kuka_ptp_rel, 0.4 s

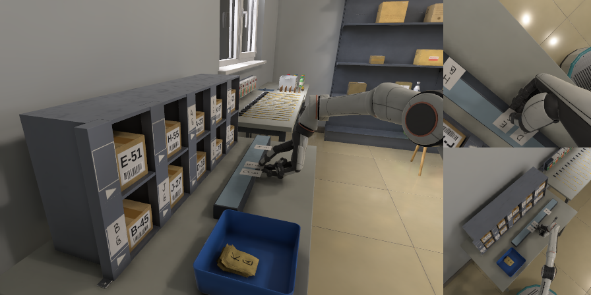R joints 47 47 58 2 77 84, 695 -476 53, 83 28 -48, -45 -17 -88, 2, tips 22 54 176, 33 76 179, 9 78 178, -14 57 94, -31 56 84. Torso joints 328. Base. Camera 357 410 485, 48 -80 -36, -85 -52 1

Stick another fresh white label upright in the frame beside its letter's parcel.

PTP_REL {A1 -0.02, A2 -0.08, A3 -0.26, A4 -0.20, A5 0.38, A6 0.03}
GRIP(0.0)
SET_thumb({thumb_x -0.9, thumb_y -0.2, thumb_z 0.1})
SET_middle({middle_x 1.0, middle_y 1.0, middle_z 0.1})
